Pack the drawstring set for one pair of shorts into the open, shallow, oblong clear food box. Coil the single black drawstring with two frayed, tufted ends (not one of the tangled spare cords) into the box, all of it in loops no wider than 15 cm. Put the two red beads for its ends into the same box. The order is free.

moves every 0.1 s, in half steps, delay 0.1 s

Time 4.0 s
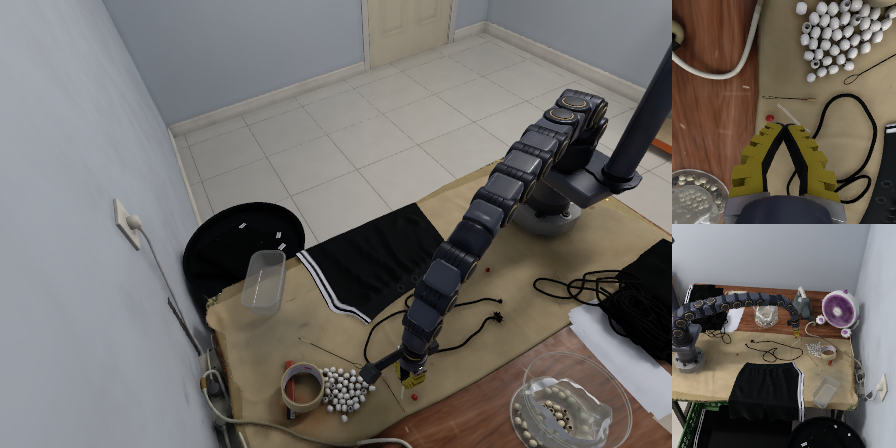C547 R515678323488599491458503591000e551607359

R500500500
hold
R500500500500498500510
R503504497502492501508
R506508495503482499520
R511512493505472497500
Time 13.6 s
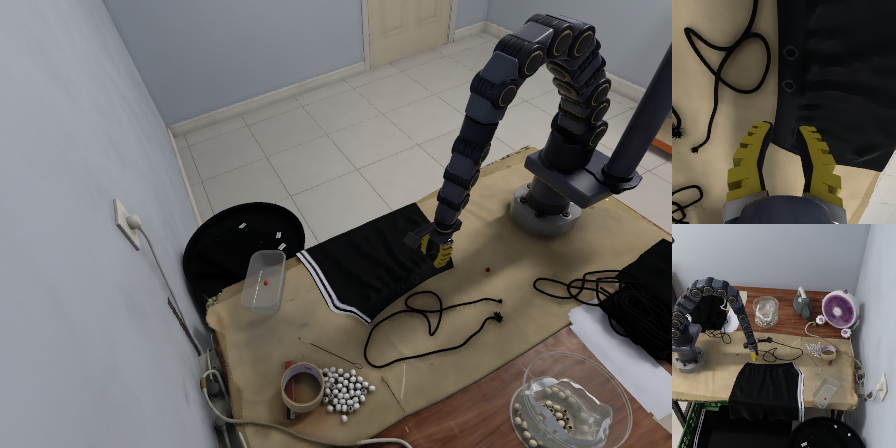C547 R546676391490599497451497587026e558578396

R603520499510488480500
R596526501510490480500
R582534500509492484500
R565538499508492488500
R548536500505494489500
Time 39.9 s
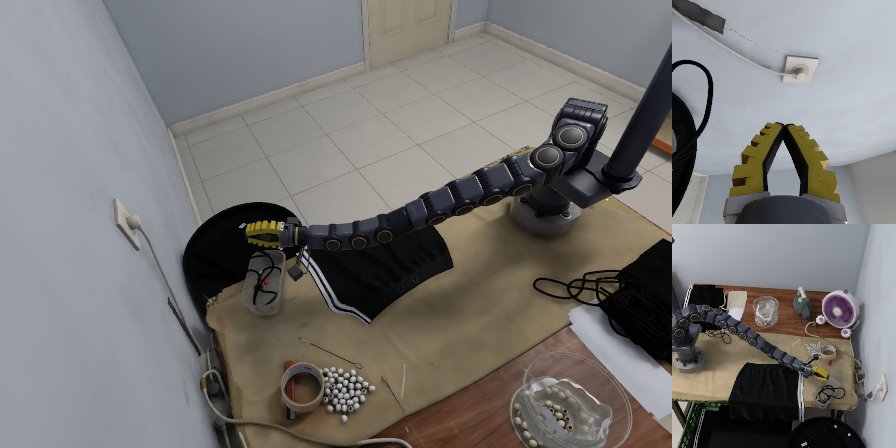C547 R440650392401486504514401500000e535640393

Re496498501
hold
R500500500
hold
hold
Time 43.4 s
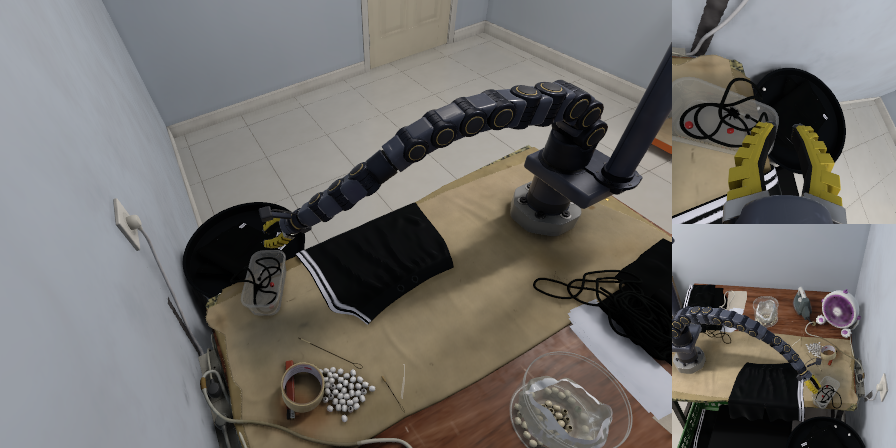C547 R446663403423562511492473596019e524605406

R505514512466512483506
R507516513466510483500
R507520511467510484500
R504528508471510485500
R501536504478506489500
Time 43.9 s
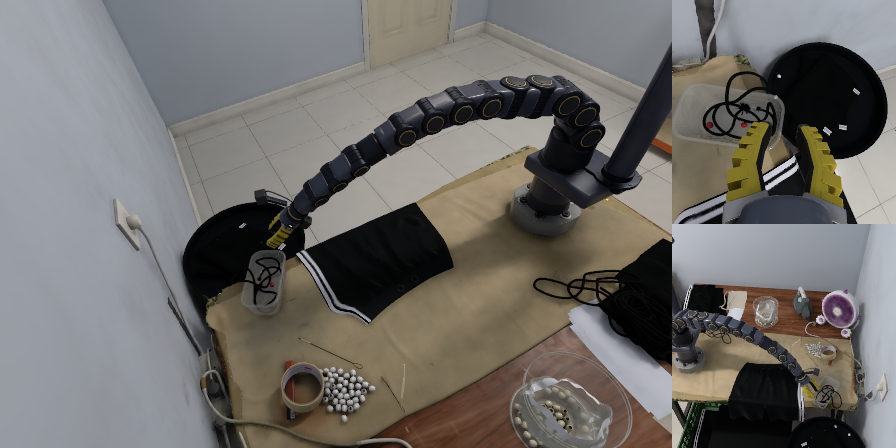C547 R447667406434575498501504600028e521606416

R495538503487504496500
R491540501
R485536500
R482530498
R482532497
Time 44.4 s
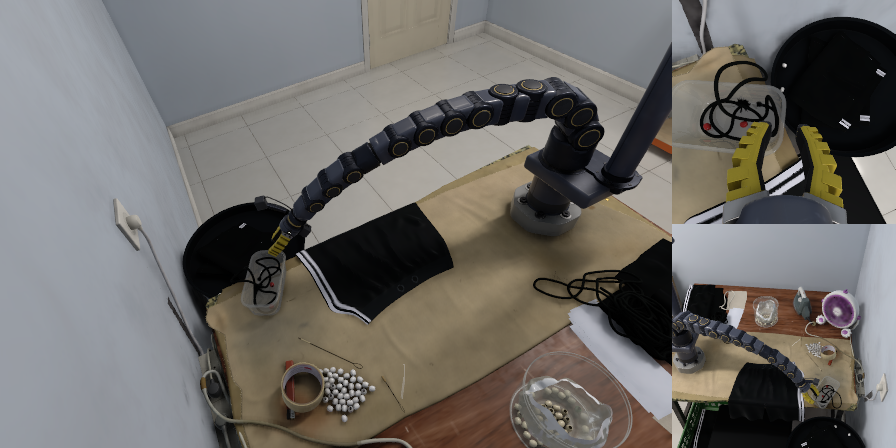C547 R444677407436577494504512599028e519619418

R482524497
R492518500
hold
hold
R500500500500500500472
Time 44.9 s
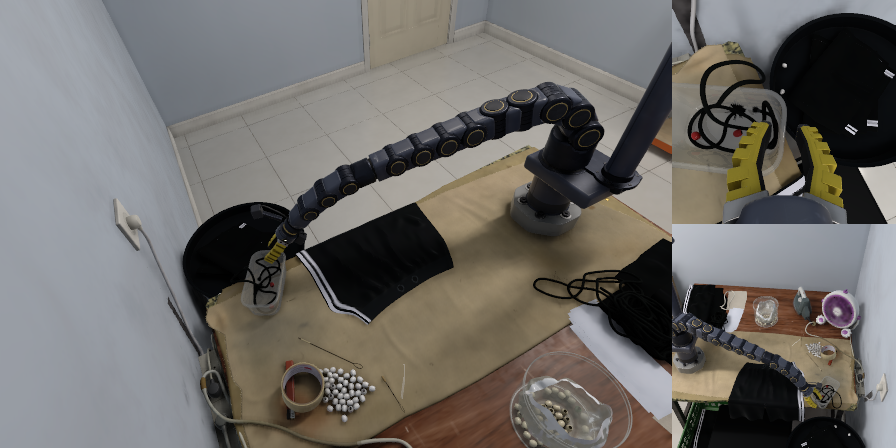C547 R442681407436576494504512599028e519627418

hold
hold
hold
hold
hold
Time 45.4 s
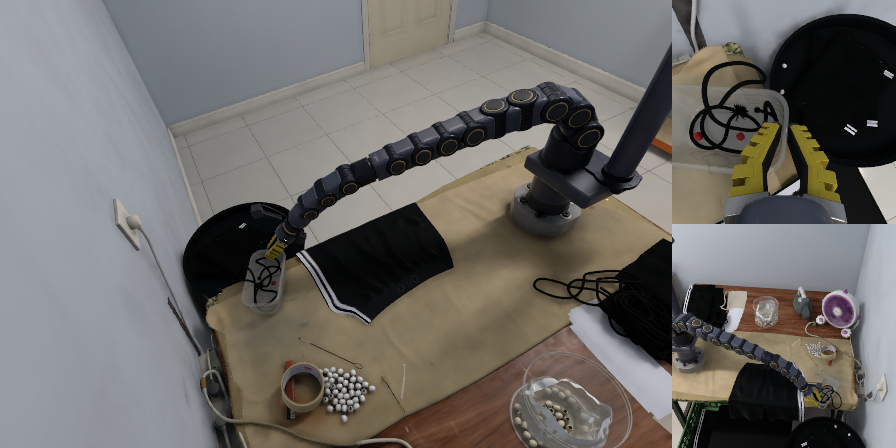C547 R441681407436576494504512599003e519626418

hold
hold
R510502503
R521502507
R529502509
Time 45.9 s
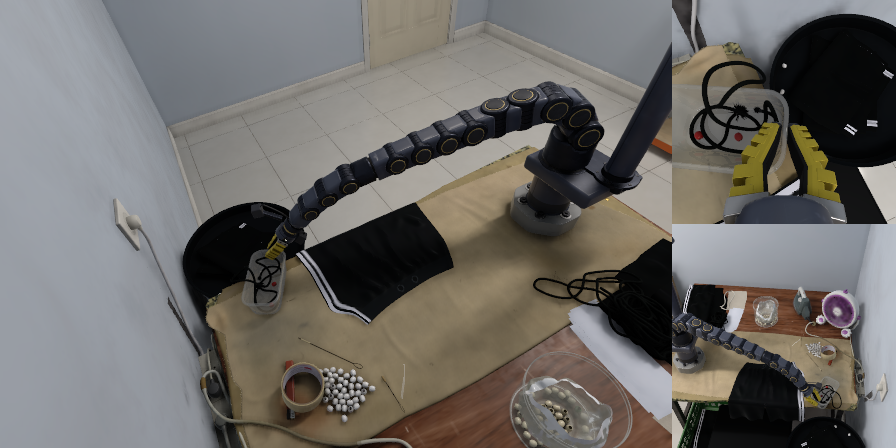C547 R443681407435576494504512599003e519622418

R531502510
R529502509
R523504507
R513504504
R506504502
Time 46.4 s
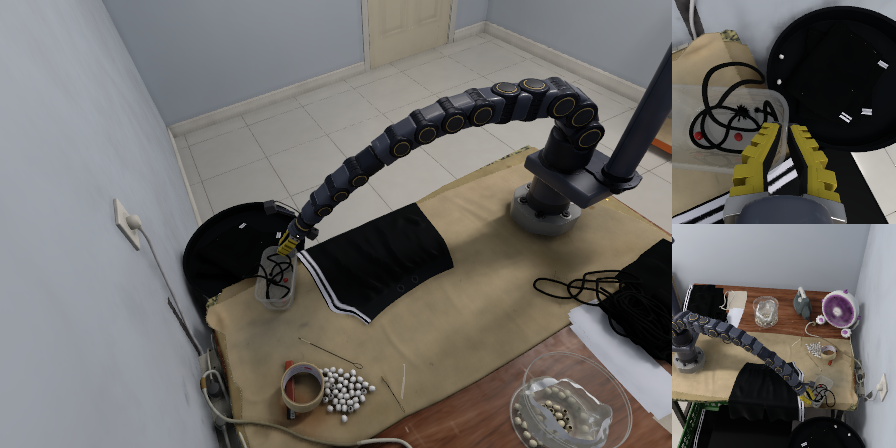C547 R449681409435576494504512599003e521614419

hold
hold
hold
hold
hold
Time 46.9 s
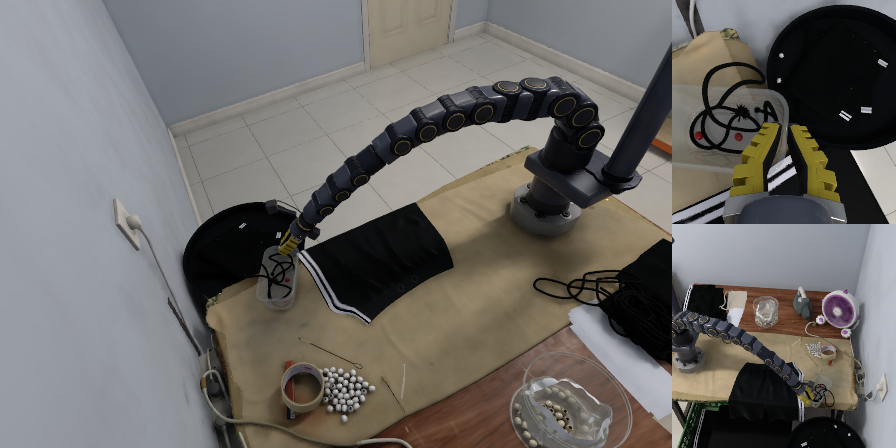C547 R450681409435576494504512599003e521614419

R500500500500500500500
hold
hold
hold
R500500500500500500520
hold
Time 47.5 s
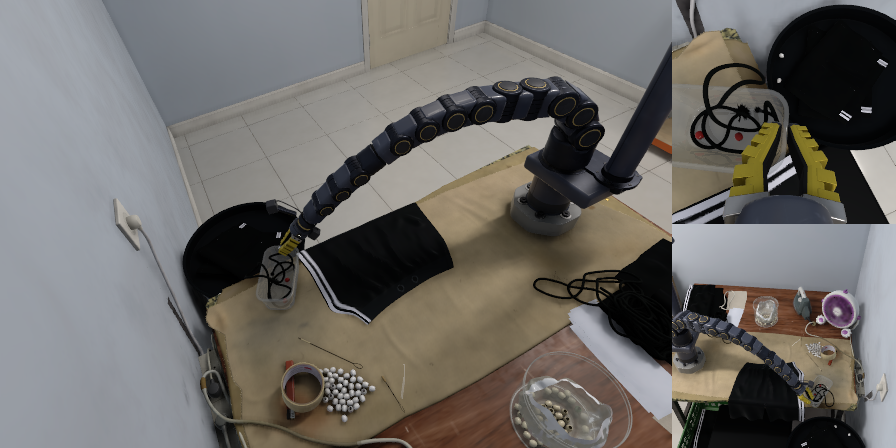C547 R450681409435576494504512599004e521614419

hold
hold
hold
R504492501
R511480504501500498500
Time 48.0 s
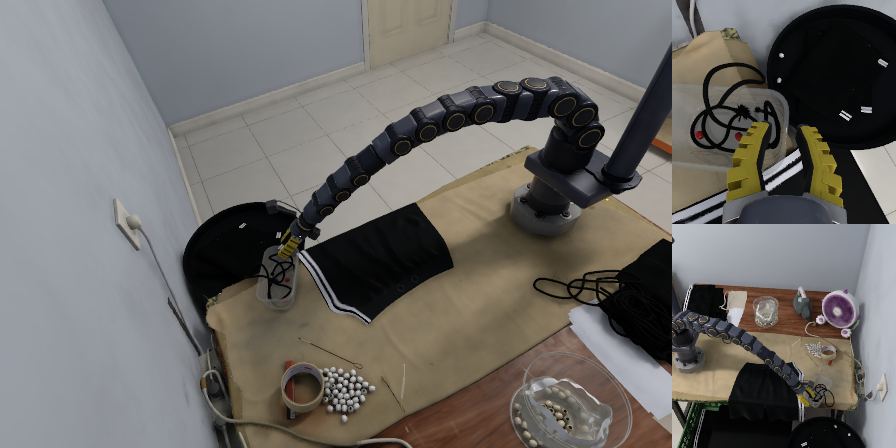C547 R450681409435576494504512599028e521613419

R516468497
R516462484496500499496
R508470463491500501500
R495486442487500502497
R489498427482502503500
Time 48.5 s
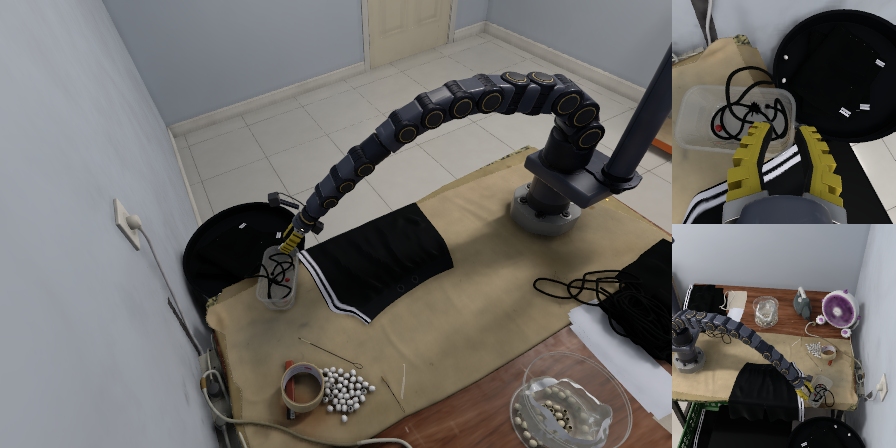C547 R453673404435576491504516599025e523606415

R489502427482502503497
R492502439487502502500
R492500453489500501500
R496502474494500500500
R499502489
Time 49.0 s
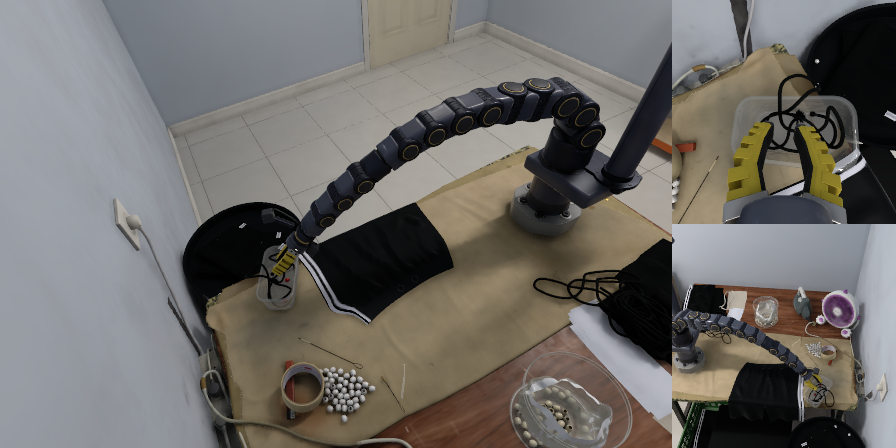C547 R450673389434573483505528596024e523611409

hold
hold
R498502499
R494514500494502498500
R489526503490504499503
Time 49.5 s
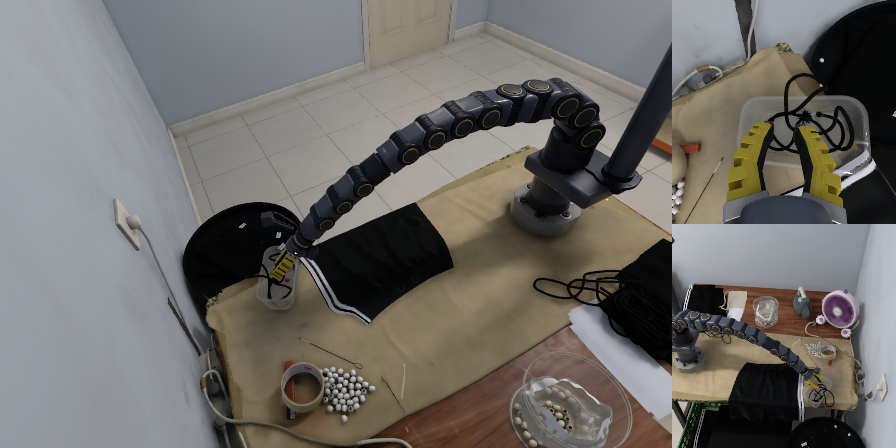C547 R450674388434573482505529596024e523612408

R486530504492506500500
R485532502494504498500
R482528497496502499500
R484524497
R485522493498500499500
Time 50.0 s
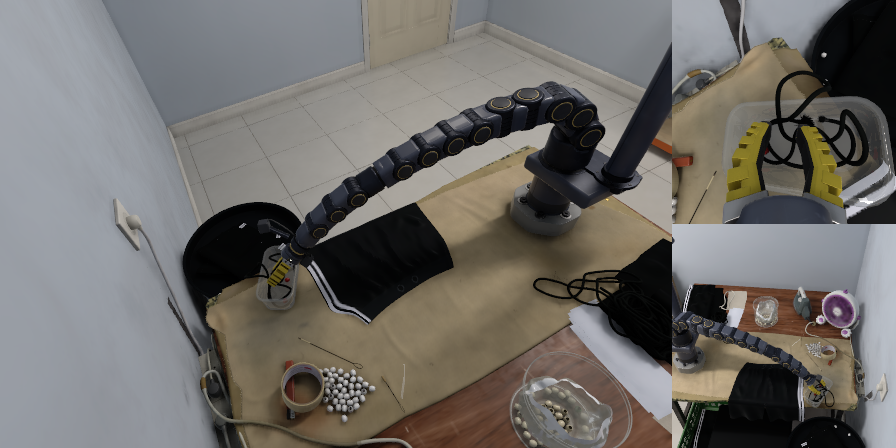C547 R445683388434573480509535593029e521626410

R487518496
hold
R498504499
hold
R500500500500500500471
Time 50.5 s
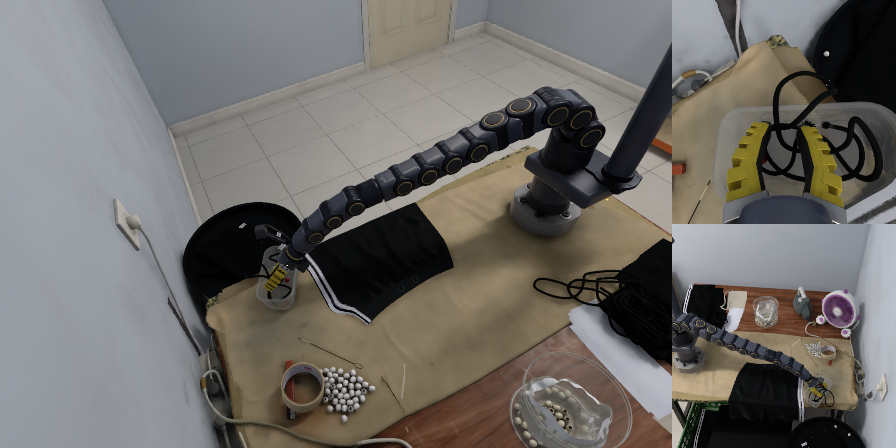C547 R443685387435573479509535593029e521635410

hold
hold
hold
hold
hold
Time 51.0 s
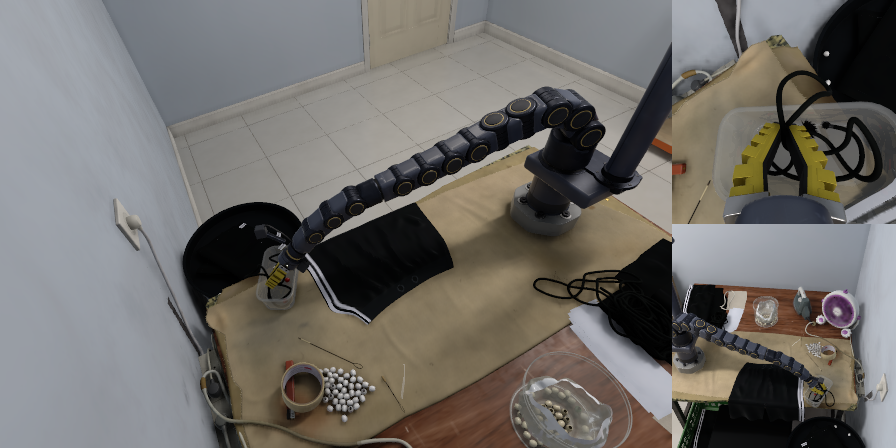C547 R443685387435573479509535593000e521634410

hold
hold
hold
hold
hold
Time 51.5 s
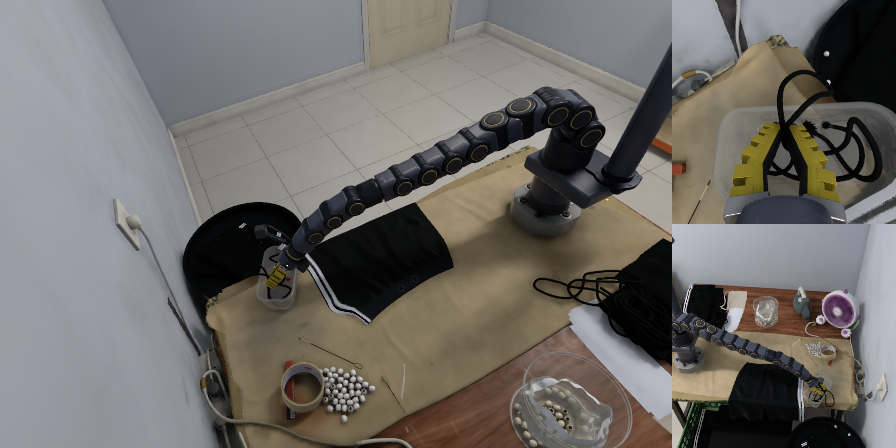C547 R443685387435573479509535593000e521634410

hold
hold
hold
hold
hold
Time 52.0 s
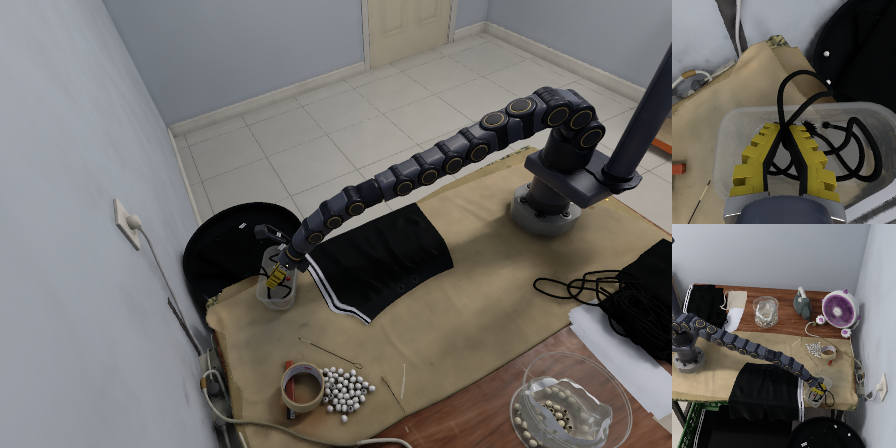C547 R443685387435573479509535593000e521634410

hold
hold
hold
hold
hold
hold
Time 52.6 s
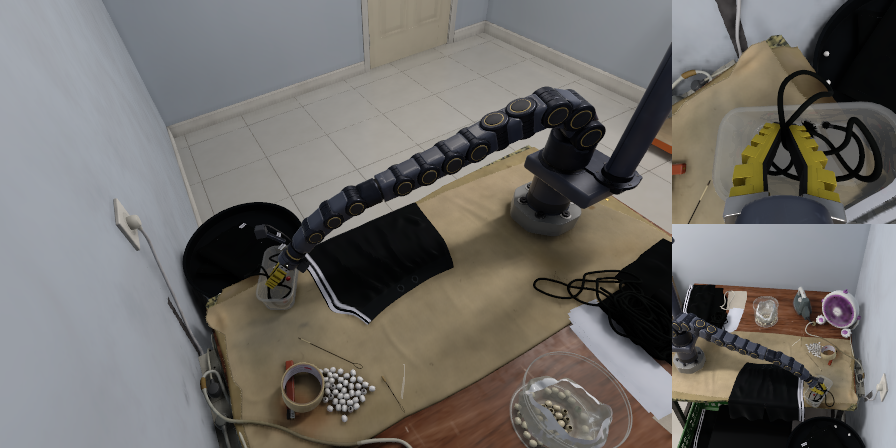C547 R443685387435573479509535593000e521634410

hold
hold
hold
hold
hold
hold
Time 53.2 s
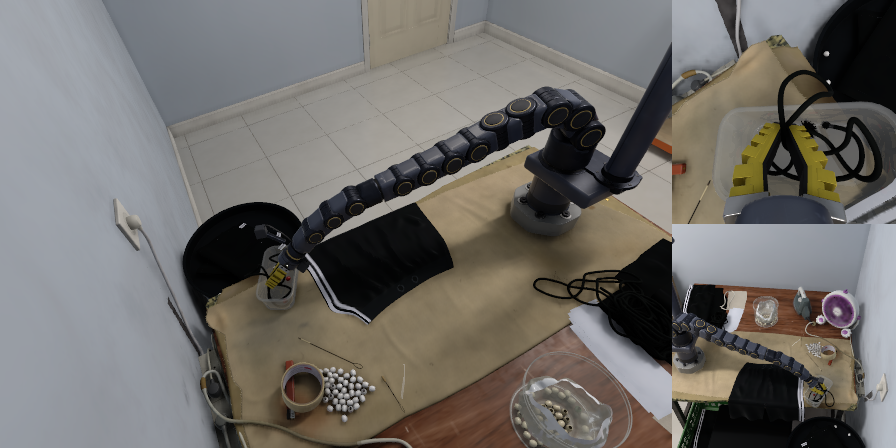C547 R443685387435573479509535593000e521634410

hold
hold
hold
hold
hold
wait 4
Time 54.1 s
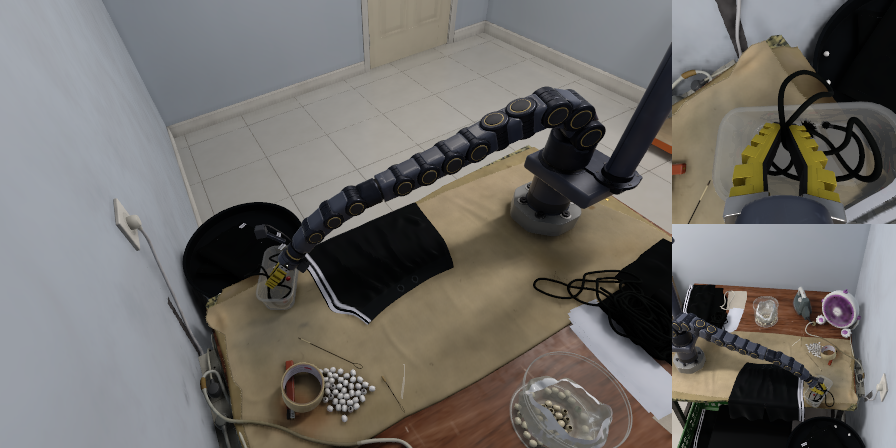C547 R443685387435573479509535593000e521634410

hold
hold
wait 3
R501480498498504499500
R503458499494510500500
R505442497488516498500
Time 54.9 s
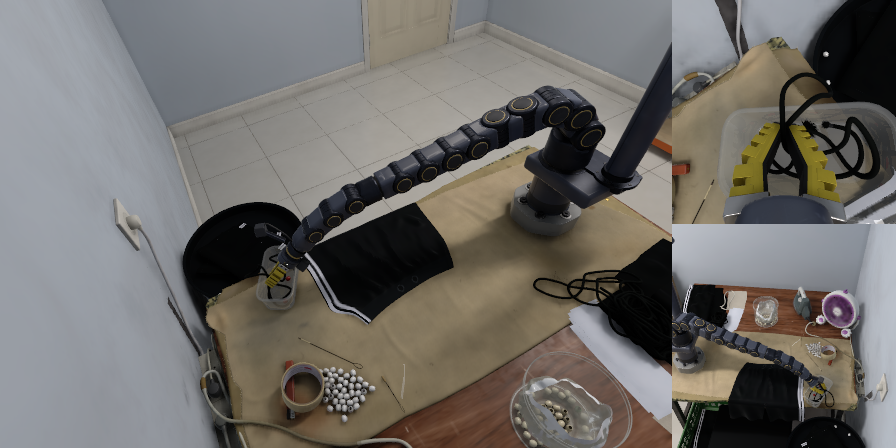C547 R443682387434572480511536592000e521632410

R507440498484522497500
R505448497482526497500
R506462495480528496500
R504468495480530498500
R507476498480530496500
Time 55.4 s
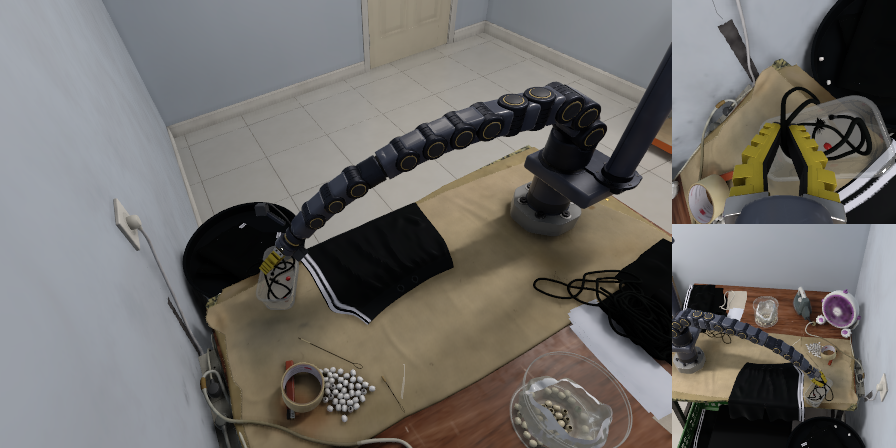C547 R445668386431570484534551579000e523612404

R507478498480530496500
R505478497480530498500
R503480497480528498500
R505482497480528498500
R505484497480530498500
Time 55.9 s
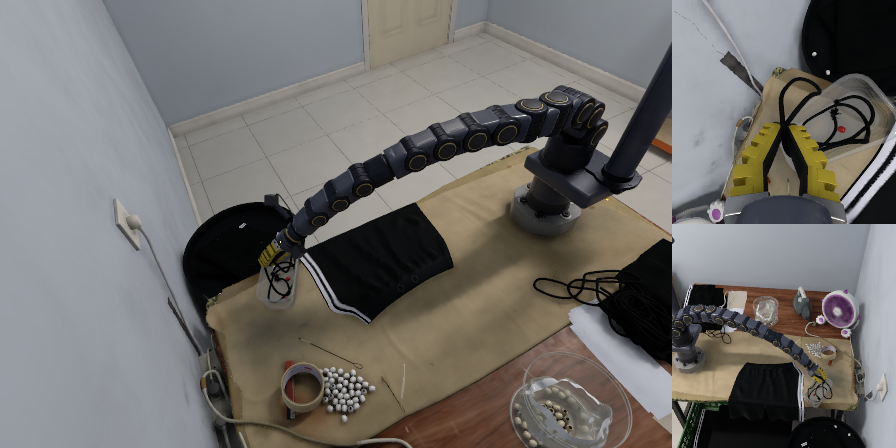C547 R447663385429570489554563556000e527609399

R505484497480530496500
R505482497480530496500
R506482495480528498500
R508486496480528498500
R505484497480526498500
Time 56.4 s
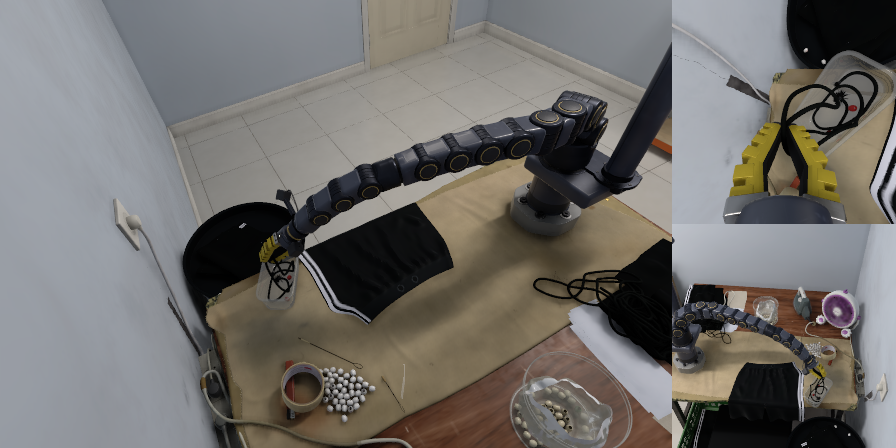C547 R448658384429570495567570526000e531610393

R503488497484522497500
R503492497490516499500
R501494498494508500500
hold
hold
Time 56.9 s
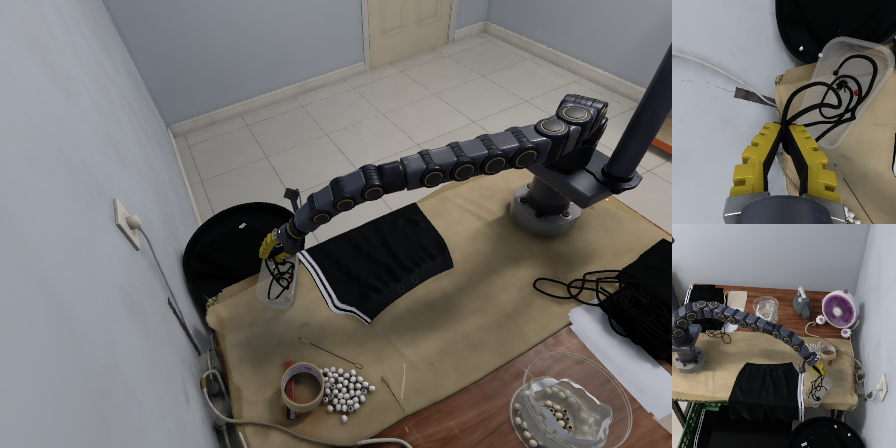C547 R449656384429571497570570511000e532612392

R500500500
hold
hold
hold
hold
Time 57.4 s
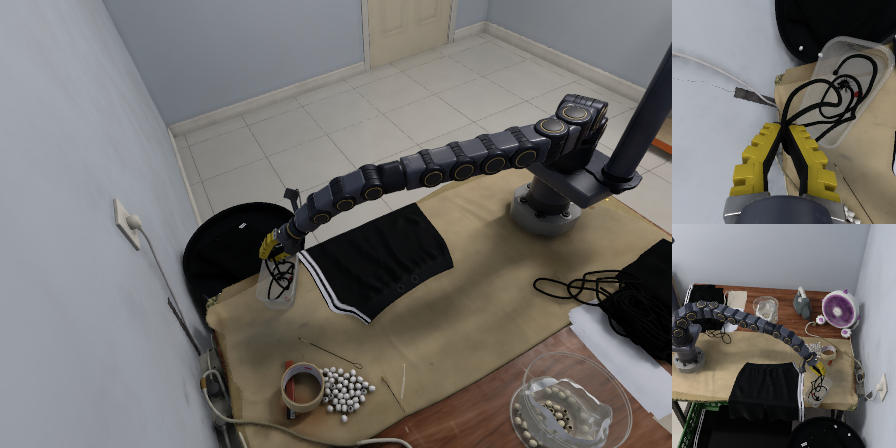C547 R449656384429571497570570512000e532612392

hold
hold
hold
hold
hold
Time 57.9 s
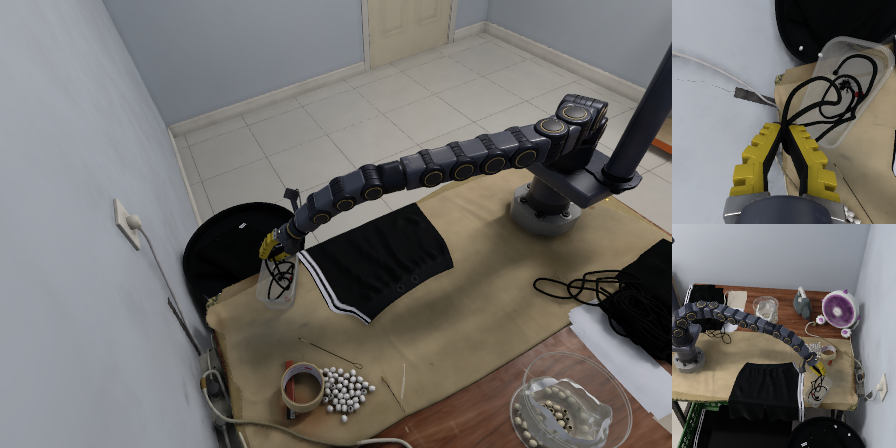C547 R449656384429571497570570512000e532612392

hold
hold
hold
hold
hold
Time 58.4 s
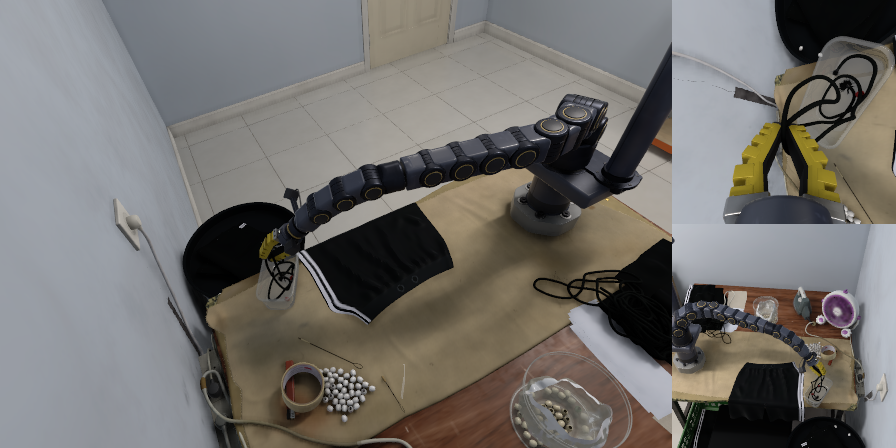C547 R449656384429571497570570512000e532612392

hold
hold
hold
hold
hold
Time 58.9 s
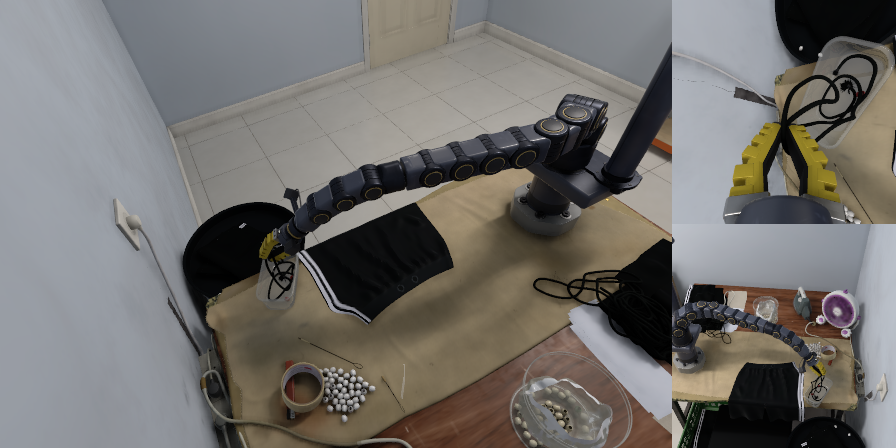C547 R449656384429571497570570512000e532612392

hold
hold
hold
hold
hold
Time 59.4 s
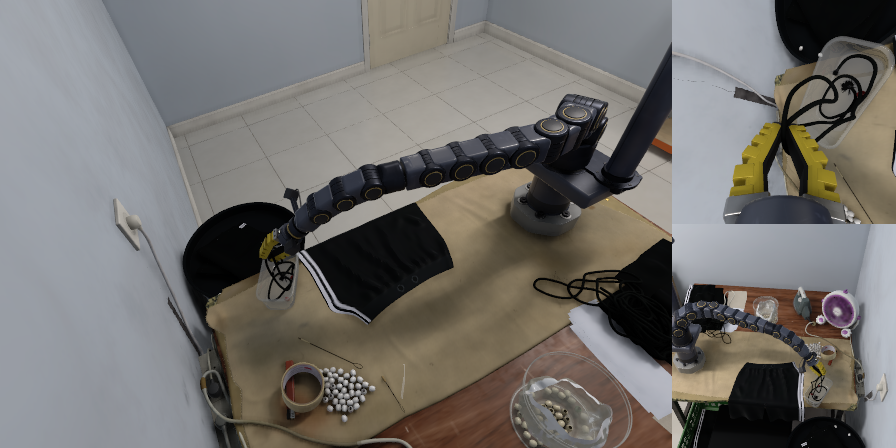C547 R449656384429571497570570512000e532612392

hold
hold
hold
hold
hold
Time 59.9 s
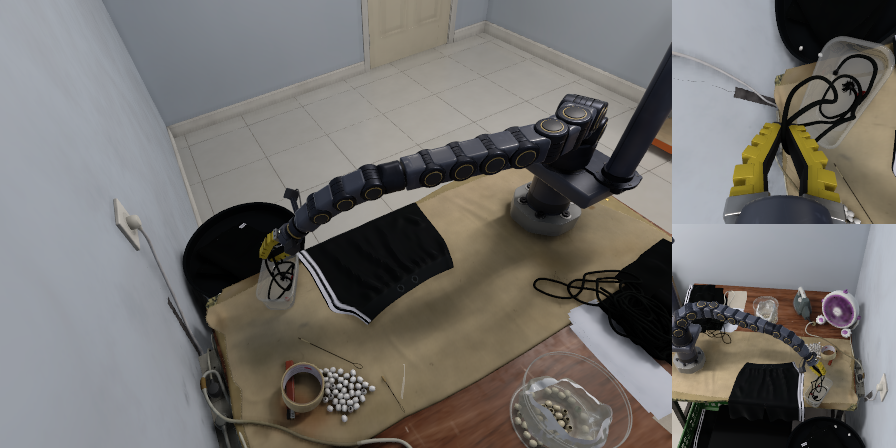C547 R449656384429571497570570512000e532612392

hold
hold
hold
hold
hold
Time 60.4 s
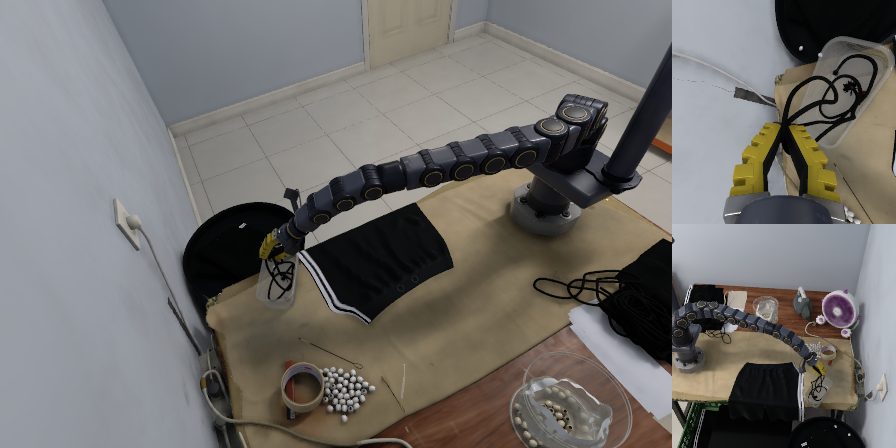C547 R449656384429571497570570512000e532612392

hold
hold
hold
hold
hold
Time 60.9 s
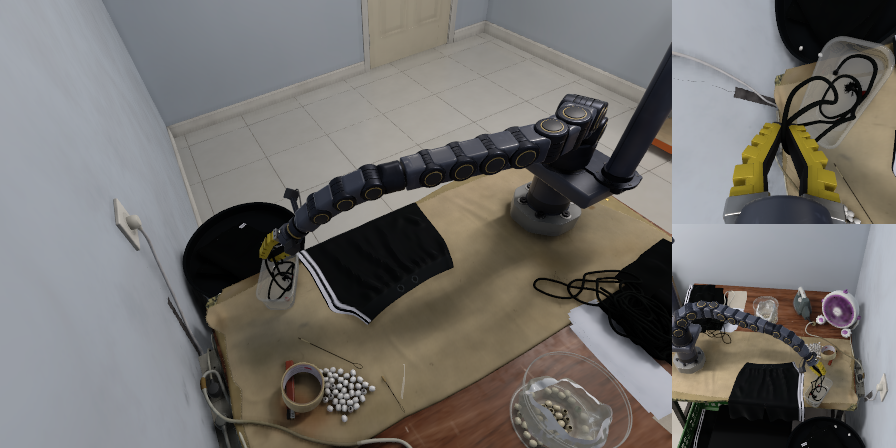C547 R449656384429571497570570512000e532612392

hold
hold
hold
hold
hold
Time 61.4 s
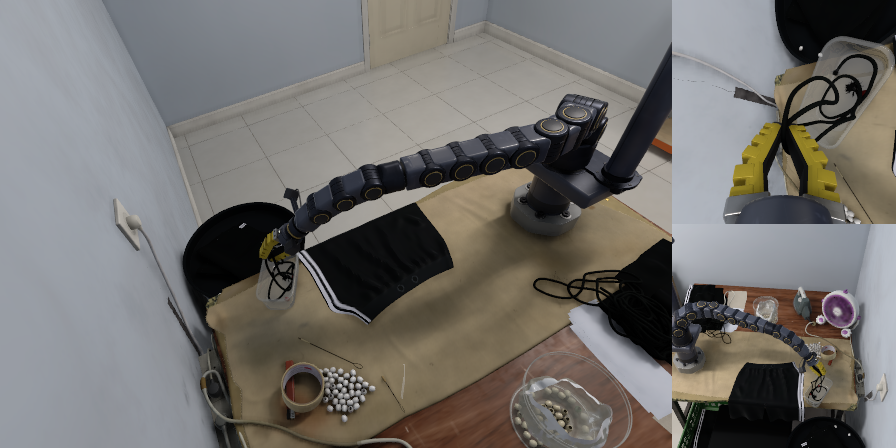C547 R449656384429571497570570512000e532612392

hold
hold
hold
hold
hold
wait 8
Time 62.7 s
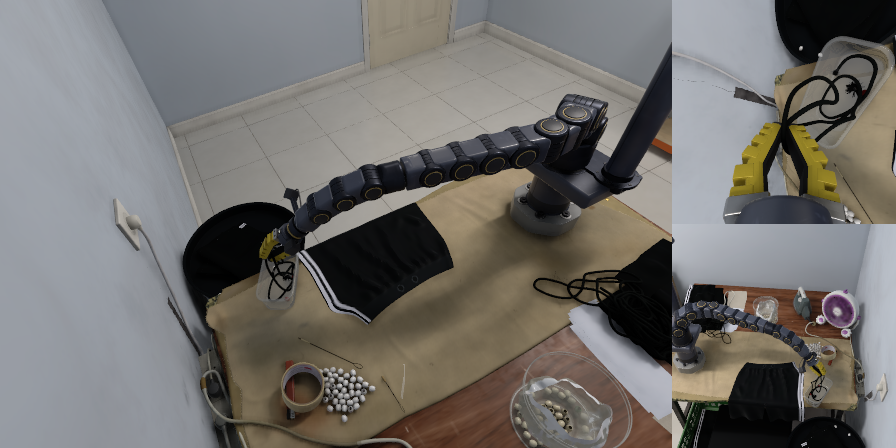C547 R449656384429571497570570512000e532612392

hold
hold
hold
hold
hold
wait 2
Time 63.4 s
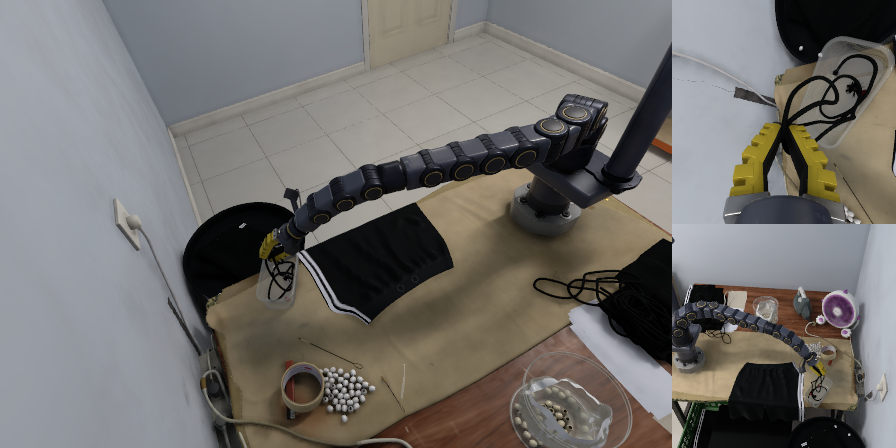C547 R449656384429571497570570512000e532612392

hold
hold
hold
hold
hold
hold
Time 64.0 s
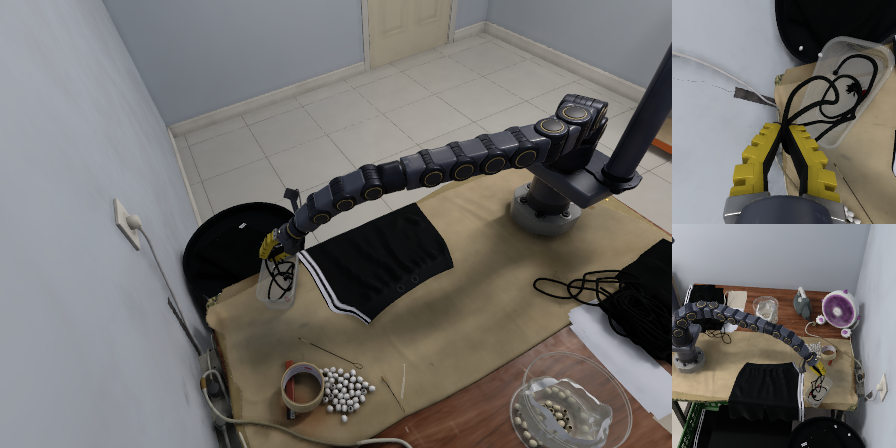C547 R449656384429571497570570512000e532612392

hold
hold
hold
hold
hold
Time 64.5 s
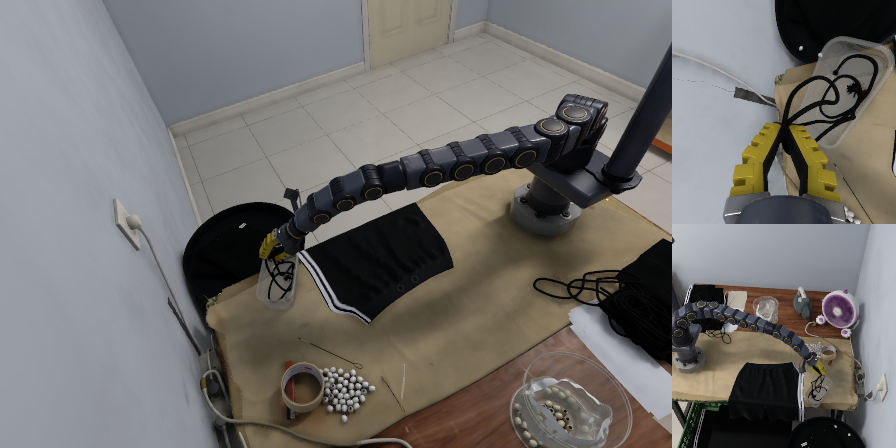C547 R449656384429571497570570512000e532612392

hold
hold
hold
hold
hold
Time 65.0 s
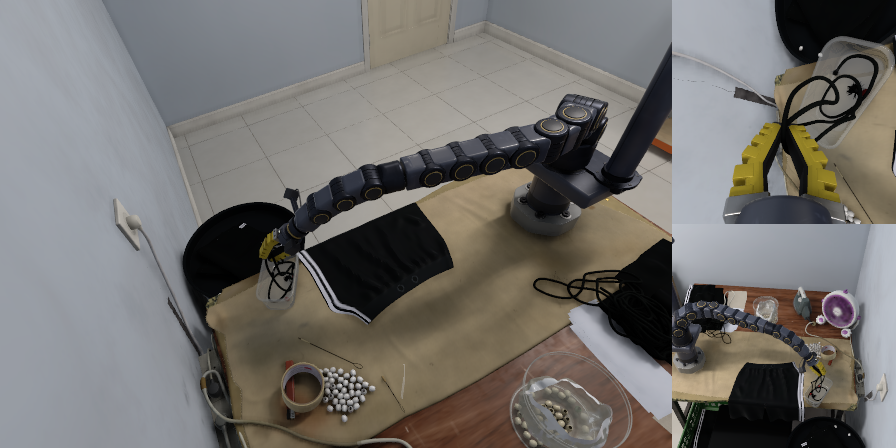C547 R449656384429571497570570512000e532612392

hold
hold
hold
hold
hold
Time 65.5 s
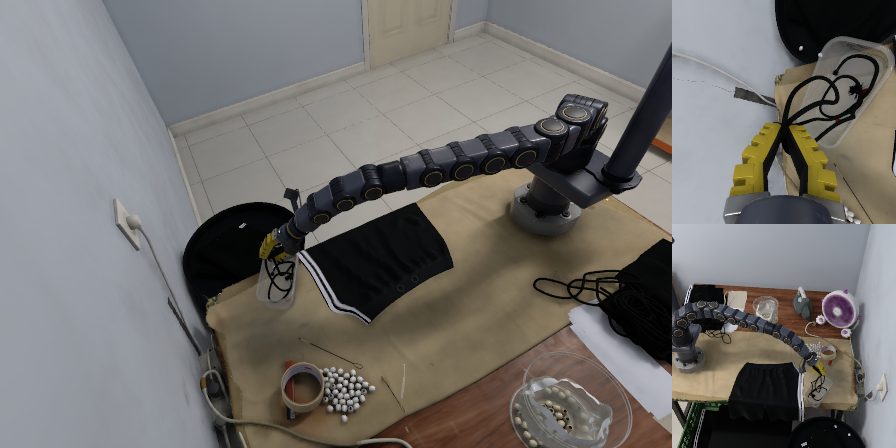C547 R449656384429571497570570512000e532612392

hold
hold
hold
hold
hold
